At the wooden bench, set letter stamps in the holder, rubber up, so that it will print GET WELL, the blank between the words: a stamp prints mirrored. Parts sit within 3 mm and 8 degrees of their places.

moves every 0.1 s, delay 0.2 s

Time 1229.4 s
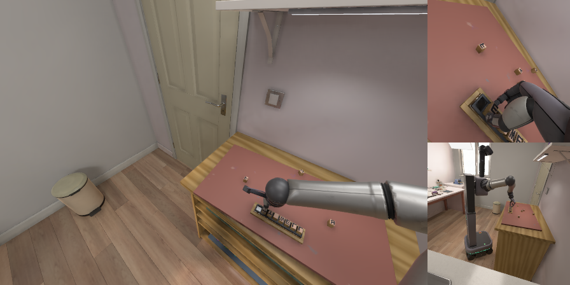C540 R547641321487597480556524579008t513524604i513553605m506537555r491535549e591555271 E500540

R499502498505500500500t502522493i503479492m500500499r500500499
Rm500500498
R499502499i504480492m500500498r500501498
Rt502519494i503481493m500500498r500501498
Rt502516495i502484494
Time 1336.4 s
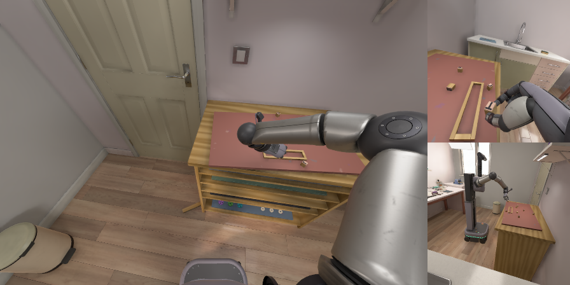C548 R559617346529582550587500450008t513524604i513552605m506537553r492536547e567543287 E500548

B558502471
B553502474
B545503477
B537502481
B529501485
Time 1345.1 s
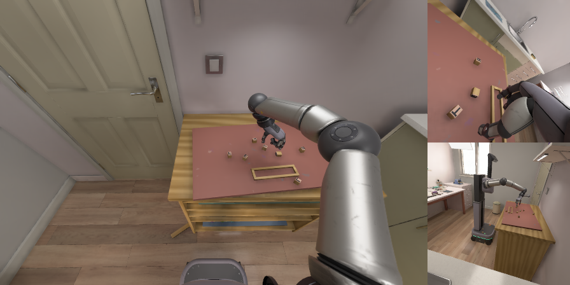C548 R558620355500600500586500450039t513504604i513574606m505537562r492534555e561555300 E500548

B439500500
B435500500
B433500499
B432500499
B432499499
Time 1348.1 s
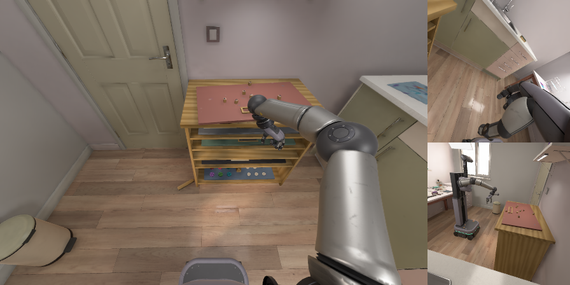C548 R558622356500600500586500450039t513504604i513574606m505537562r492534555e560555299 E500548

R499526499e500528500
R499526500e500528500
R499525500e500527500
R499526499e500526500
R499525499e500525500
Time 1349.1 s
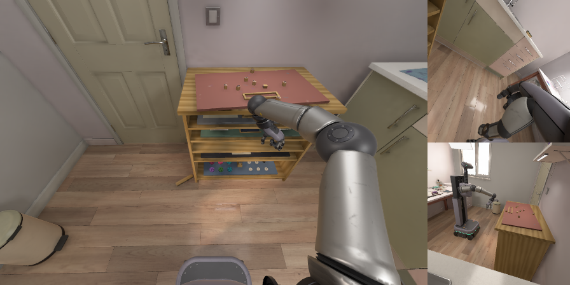C548 R558622356500600500586500450039t513504604i513574606m505537562r492534555e560556299 E500548

R499524499e500526500
R499525499e500526500
R499525499e500526500
R500525499e500526500
R500522499e500525499
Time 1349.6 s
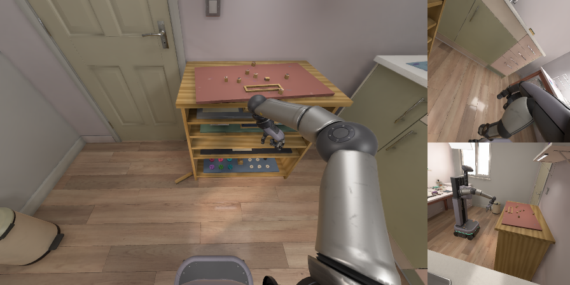C548 R558622356500600500586500450039t513504604i513574606m505537562r492534555e560555299 E500548

R499518500e500522499
R499511500e500516499
hold
R499502499
hold
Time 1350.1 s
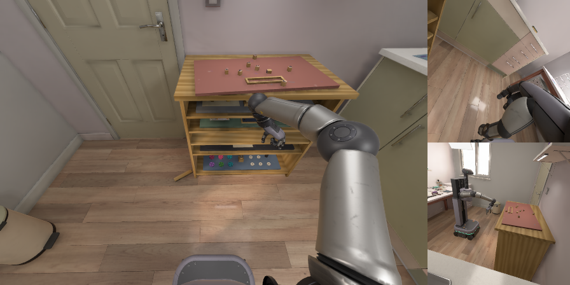C548 R558620356500600500586500450039t513504604i513574606m505537562r492534555e560555299 E500548

hold
R499501499
R498510497499500501500
R494529492497501504500
R490557482495502508500
R484585469492504512500e508535504
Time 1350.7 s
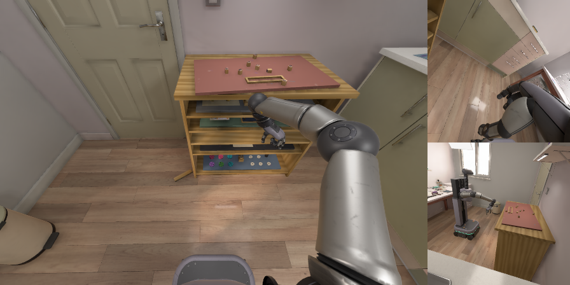C548 R558621356500600500586500450039t513504604i513574606m505537562r492534555e560556299 E500548

R478607451489506515500e509546504
R473621431487510518500e511553501
R469625411485515519500e512559496
R466619394483519518500
R465604383482522516500
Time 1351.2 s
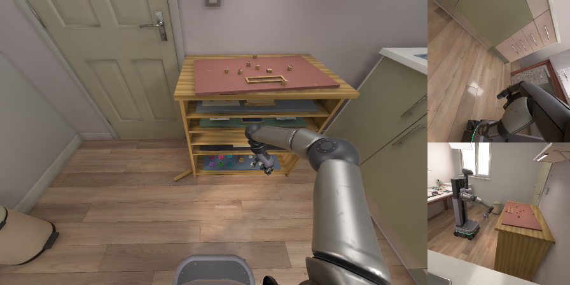C548 R551656341482598488582508444039t513504604i513574606m505537562r492534555e563571301 E500548

R467586380483524513500
R471565387484524509500e513548479
R476546403486521506500
R482530426489516503500
R488516453493510502500
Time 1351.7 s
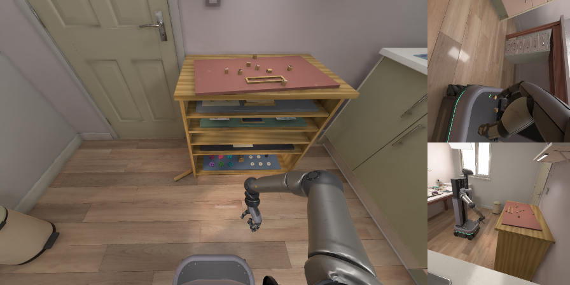C548 R536699294455586476559508419039t513504604i513574606m505537562r492534555e569597295 E500548

R494507476496505501500
hold
hold
hold
hold
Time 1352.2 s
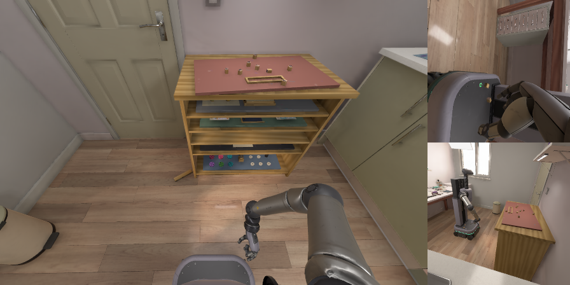C548 R531707274449582474546500411039t513504604i513574606m505537562r492534555e571604290 E500548

hold
hold
R500500501
hold
R500500501
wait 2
R499500499t500501500i500501500
R498502494t500505500i500497500
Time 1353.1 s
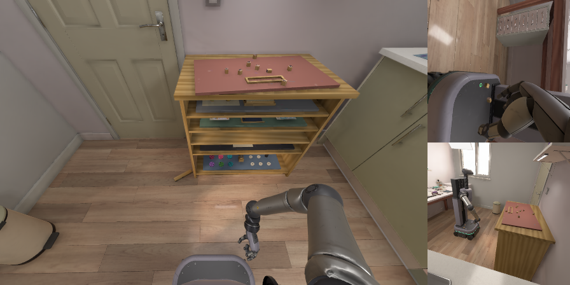C548 R531707274449582474546500411039t513504604i513574606m505537562r492534555e571604290 E500548

R496505487500501500500
R493510476
R490513467t500501500i499500500
R488517459t500505500i500495500m500500499r500500499
R486520453t500501500i500499500m501500500r500499500
R484522448t500505500i500495500m500500499r500500499
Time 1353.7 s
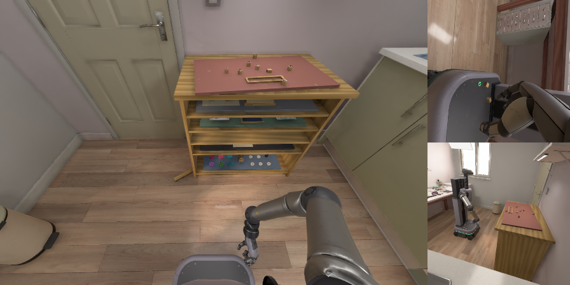C548 R529710268449582474545500411033t513508604i513572606m505537562r492534555e570607289 E500548

R483523444500501500500t500498500i500501500m500500501r500500501
R483524442
R483524443
R484523445500501500500t500499500
R485522447
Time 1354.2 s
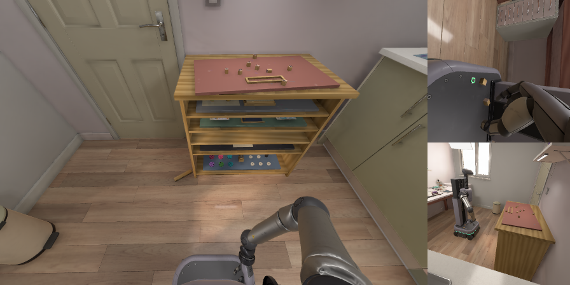C548 R522719246448582474544500410030t513510604i513569606m505537562r492534555e566617285 E500548

R486519452e479524484
R488517458
R490513468
R493510477500501499500
R496505486
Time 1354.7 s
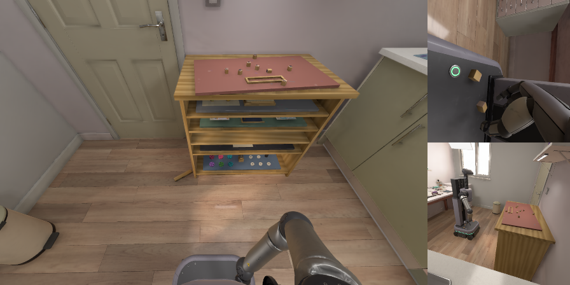C548 R516729225448582475544500410032t513509604i513570606m505537563r492534556e557628278 E500548

hold
hold
hold
hold
R497507499t500509500i500493500
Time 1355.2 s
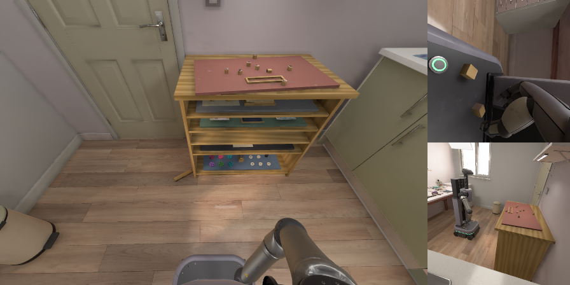C548 R514731218448582475543500410032t513509604i513570606m505537563r492534556e554631275 E500548

R495514498500499500500t500512500i500489500
R494519497t500512500i500489500
R494519497501499500500t500511500i500486500
R495516497501499500500t500509500i500493500
R496512498t500503500i500493499
R497507499t500503500
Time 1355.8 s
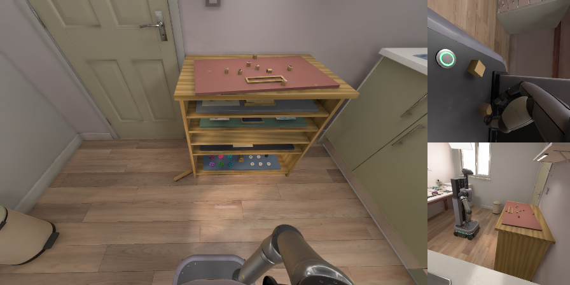C548 R513737217449582475544500410013t513522605i513558606m505537563r492534556e552635271 E500548

Rt500502499i501494499m500500499r500500499
Rt501507498i502490498m500500498r500500498
Rt501510496i502487496m500500497r500500497
Rt501510497
Rm500500497r500500498
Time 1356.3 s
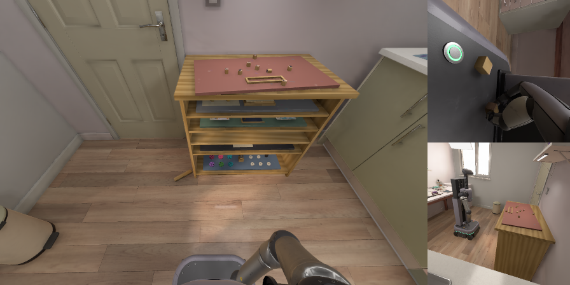C548 R512740217449582475544500410005t513527604i513551606m505537561r492534555e550637268 E500548

Rr500500498
Rt501511497m500500497r500500498
Rr500500498
hold
R500498500t501510497m500500498r500500498
R501495501
R502489501t501509498i502490497m500500498r500501498
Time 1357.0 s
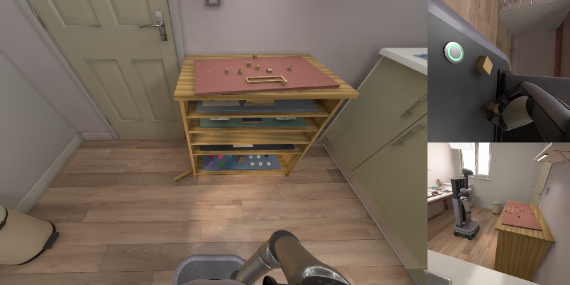C548 R512740217449582475544500410005t513527604i513550605m505537557r492534550e550637268 E500548

R504483501m500500498r500501498
R505478502m500500498
R506475503t501508498i501492498r500501499
R506474503t501506498i500493498
R506475502t501505499i500495499m500500501r500501501
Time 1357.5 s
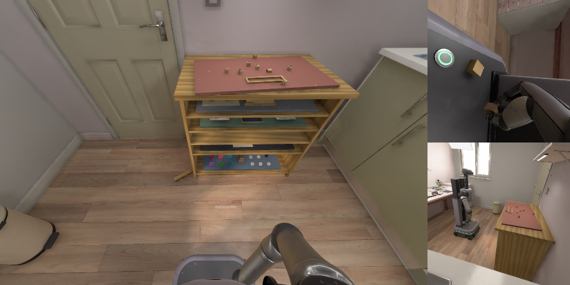C548 R513734218449582475544501410005t513526604i514550605m505537554r492535548e552634272 E500548

R504478502t501503499i500496499m500500502r500500502
R503483502t501503499i501497499m500500503r500499503
R503488501t500502500m500500503r500499503
Ri500497499m500500503r500499503
Rt500504499m500500503
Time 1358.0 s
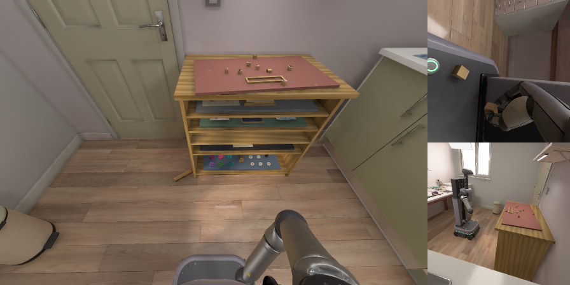C548 R515725219449582475544501410006t513525604i513550606m505537556r492535550e555627280 E500548

R500499500t500504499
Rt500503499
hold
R500499501t500502499r500500501
R502497508
R505494516t500504499
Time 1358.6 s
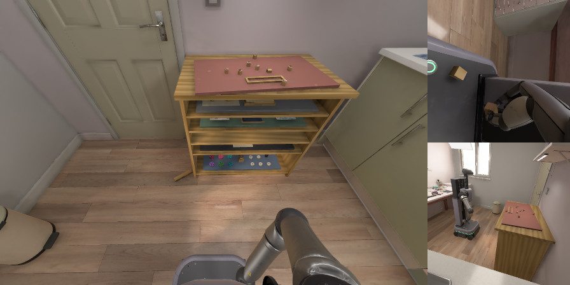C548 R516724219449582475544500410006t513525605i513550606m505537559r492534552e555626281 E500548

R509490528t501507498i501494498m500500499r500500499
R512486539t501510498i502491497m500500498r500500498
R516483550m500500497e523473513
R518480557t501510498i502490497r500500498e524469513
R520478563t501509498m500500498r500500498e524467512
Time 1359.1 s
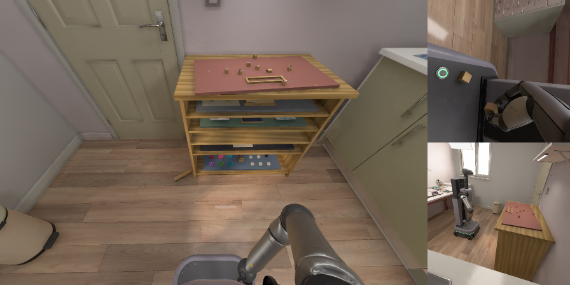C548 R518721227449582475544500410005t513526604i513550605m505537558r492534552e560622284 E500548

R522476567t501507498i501492497m500500498r500500498
R522475569t501505499i500494498m500500498r500501498
R522475569t501504499i500496499m500500499
R521476567t501503499i500497499m500500501r500500501
R521477564t500503499i500497499m500500502
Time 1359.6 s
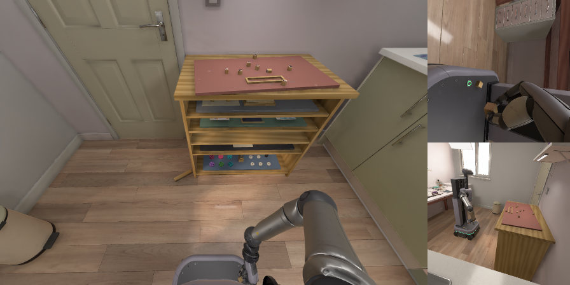C548 R527712253449582475544500410006t513525605i514550605m505537555r492535549e570609288 E500548

R519479558t500502499m500500503r500499503
R516482551t500504499i500496499
R512486539t500508498i501493498r500500501
R509490528t500511497i501491497m500500499r500501498
R505494516m500500498
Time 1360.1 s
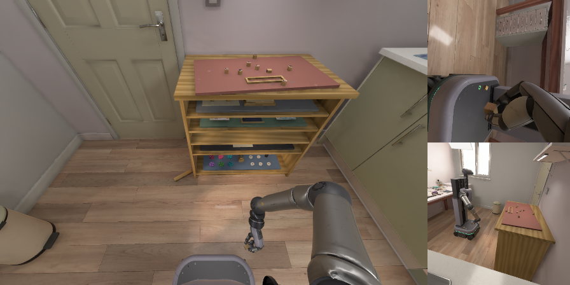C548 R536703279449582475544500410006t513525604i513550605m505537557r492534551e574600290 E500548

hold
R500498502t501508498m500500498r500501498
Rm500500498
Rm500500498r500501498
Rt501507498i501492497
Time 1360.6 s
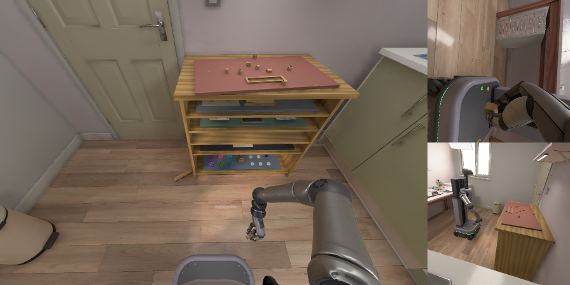C548 R538700287449582475544500410005t513526604i513550605m506537555r492535549e573599291 E500548

R499499500500499500500i501493498
R498495504501496498500
R497487511503491495500t501510498i501492498
R495477521506484490500i502491497e487481515
R493467531510476485500t501508498e483474518
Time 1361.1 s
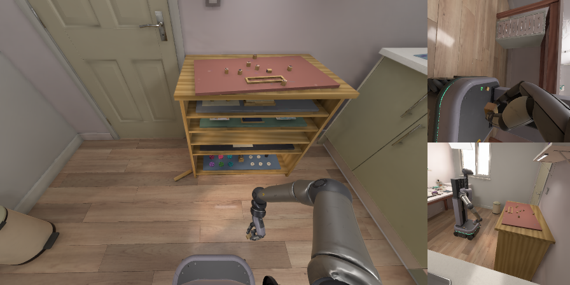C548 R538700287449582474545500411006t513526604i513550605m506537554r492536547e573598291 E500548

R492456542515468481500t500506499i501493498e477467521
R492446552522462478500t500504499i500495498m500500501r500499501e476461520
R491437561529458478500t500503499i500496499m500500502r500499502e477455517
R490429567534456480500i500497499m500500503r500499503e483453511
R486421570538456483500t500502499m500500503r500499503e490450505
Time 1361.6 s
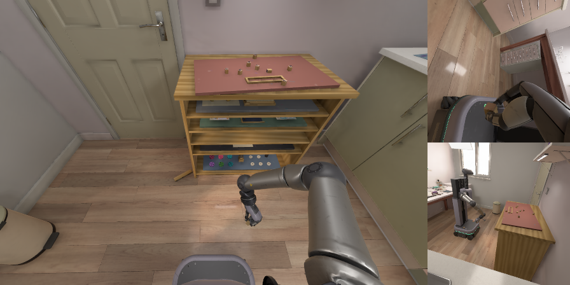C548 R537686300478594476574500433006t513525605i513550605m506537554r492536547e566587299 E500548

R482413570540457488500i500497499m500500503r500499503e499450498
R477403567541459493500t501505499i501496499e508450491
R473395559538463497500t501509498i501493498m500499500e514452485
R471397547533469501500t501512497i501491497m500500498r500501498e518457481
R473411533526477502500t501510497r500500498e516465482
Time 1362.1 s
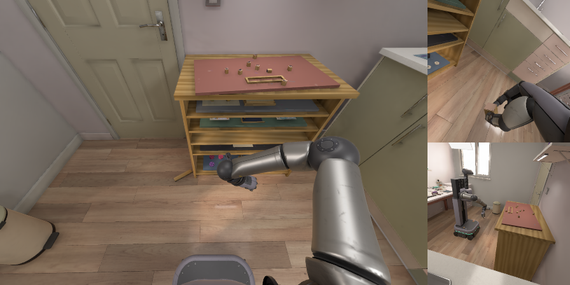C548 R532652331501597524600501491007t513524604i513550605m506537558r492534551e563566300 E500548

R479434520517484502500t500508498m500500497r500500498e512476486
R487460510510491501500t500506498i501492497r500500498
R494481504i501493498m500500498
Rt501506499r500501499
Rt501510498i501492498
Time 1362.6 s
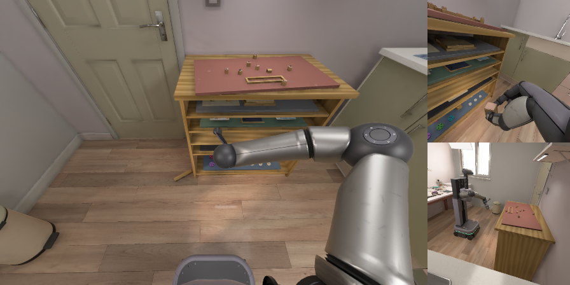C548 R522618346487583554597500524005t513526604i513550605m506537555r492535549e568552294 E500548

Ri501491497m500501499r500501499
Rt500508498i501492497
Rt500505499i501494498
Rt501504499i501495499m500499501r500500501
Rt501503499i501496499m500499503r500499502
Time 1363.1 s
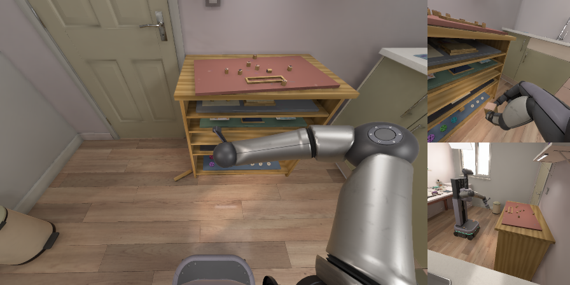C548 R521617346486582556597500525005t513526605i513550605m506538553r492536548e568552294 E500548

R499500499t500502499i500497499m500499504r500499503
Rr500499503
Ri500498499m500500503r500499503
R499499499t500506499i500496499
Rt501510498i502492498m499500500r500500499
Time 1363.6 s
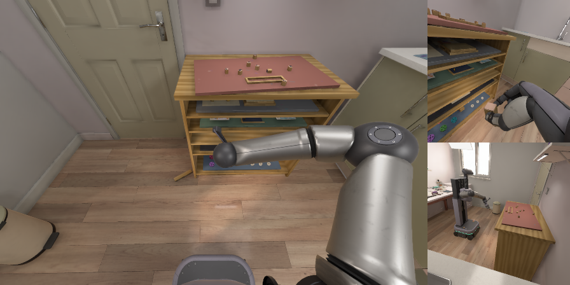C548 R521617346486582556597500525006t513525604i513550605m506537557r492535550e568552294 E500548

Rt501512497i502489497m500500497
Rt501509497r500500498
R499497499t501506498i501492497r500500498
R499493500t500505499i500494498m500501498r500501498e501493499
R499486500t500504499i500496498m500501500r500501499e501487499
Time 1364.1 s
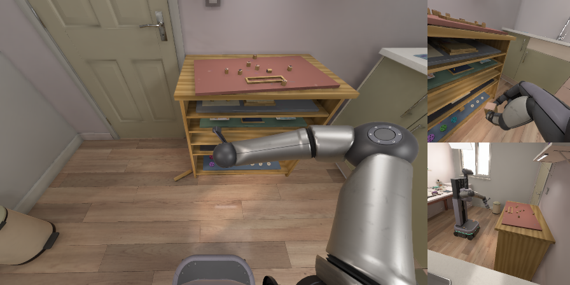C548 R521617346486582556597500525005t513526604i514550606m506537556r492535550e568552294 E500548

R500480500i500496499m500500501r500500501e501481499
R499474499e502476499
R499470499t501508498i501494498e502473498
R499472499t501507498i501493498e501474499
R499474499t501506499r500500499e501475499
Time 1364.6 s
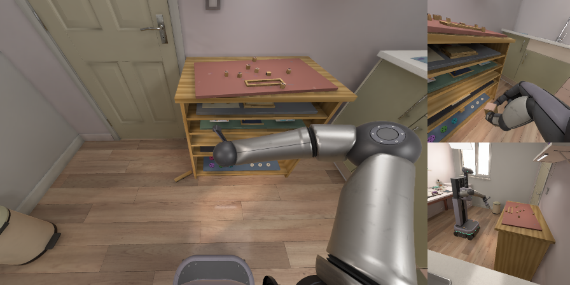C548 R521616346486582556597500525006t513525604i513550606m506537556r492535549e569551293 E500548

R499477500m500500499e501477500
R499477500e501477500
R499476500e501476500
R499476499t501505499i501495499e501475500
R499476499m500500501r500500501e501475500
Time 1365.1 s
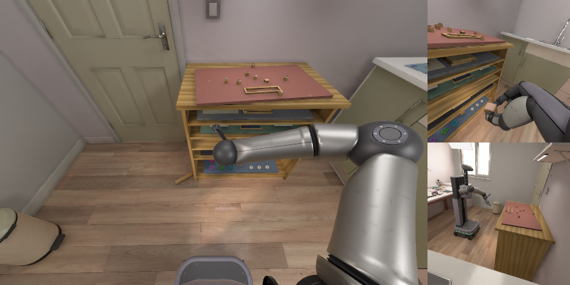C548 R521615346486582556597500525006t513525605i513550605m506537555r492535549e569551293 E500548

R499476499t501504499i501496499e501475500
R499474499t500503499m499500502r500500502e501475500
R499472500i500497499m499500502e501473499
R499475500m500500502r500500502e501475500
R499475500m500500502e501475500
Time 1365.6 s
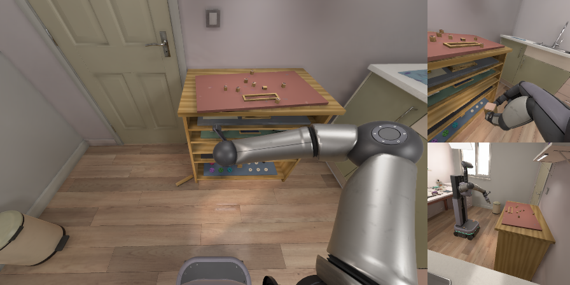C548 R521615346486582556597500525006t513525605i514550606m506537556r492535550e569551293 E500548

R499475499e501475500
R499474499t500502500m500500502r500499501e501474499
R499475499e501475499
R499477499r500500501e501477500
R499476500i500498499r500500501e501476500
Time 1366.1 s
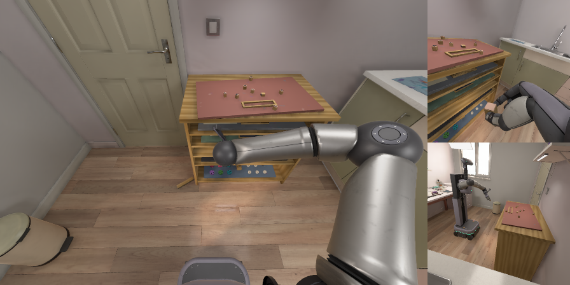C548 R521615346486582556597500525006t513525605i513550606m505537559r492535552e569551293 E500548

R499476500e501476500
R500476500e501476500
R499477499m500500501e501476500
R499479499t500505499i500497500e500477501
R499484499i500496499m500500499e500481502
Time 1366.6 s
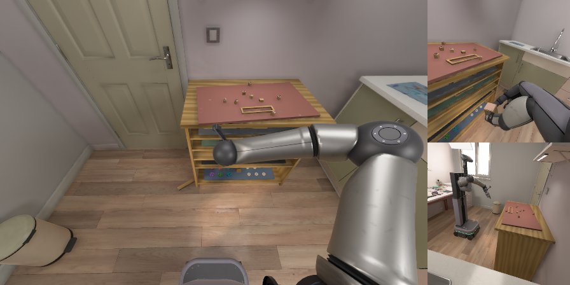C548 R521615346486582556597500525007t513524605i513550605m505537560r492534553e569551293 E500548

R499490499r500500499e499488502
Rt500503499i500496499
Ri500497499
hold
Rt500502499i500498499m500500501r500500501
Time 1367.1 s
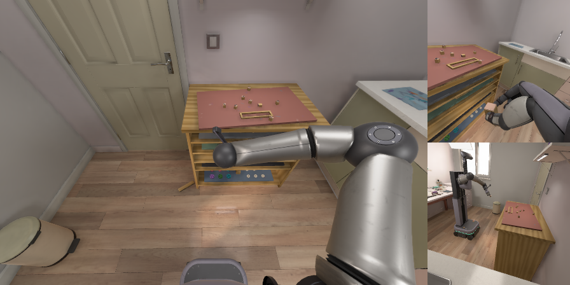C548 R521617346486582555597500525006t513525605i513550606m505537559r492534553e568552294 E500548

hold
Rt500503499i500497499
Rt501508499i501494499 B501500500
Rt501512497i502490497m500500497r500500498 B507498500
Rt501512497i502489497 B515496500
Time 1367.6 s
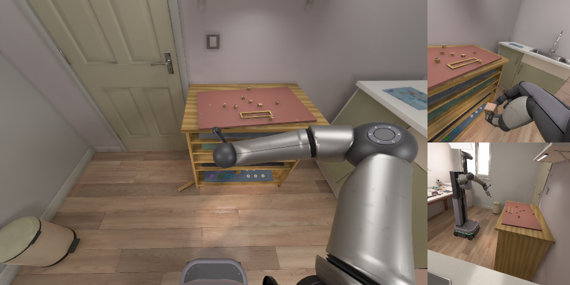C548 R521617346486582556597500525007t513524604i513550605m505537560r492534553e568552294 E500548

Rt500508498i501491497r500500498 B525493500
Rt501505499i501493498m500500497r500500498 B534491501
Rt500504499i500495498 B543489501
Rt501503499i501496499m500500499r500501499 B549487501
Ri500497499m500500501r500501500 B555485500
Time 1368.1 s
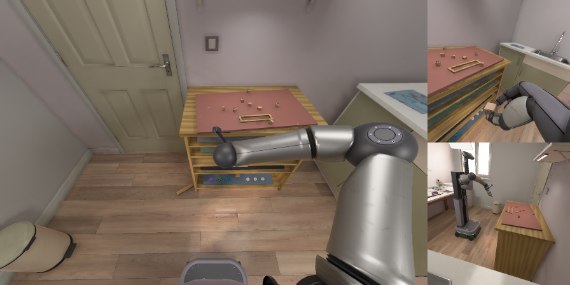C548 R521617346486582556597500525005t513526605i513550606m506537557r492534551e569552295 E500548

Rt500503499m500500502r500500501 B559484500
Ri500497499m500499503r500500502 B563483501
B565483501
Rm500500502r500500502 B565483501
Rt501505499i501496499 B564483501
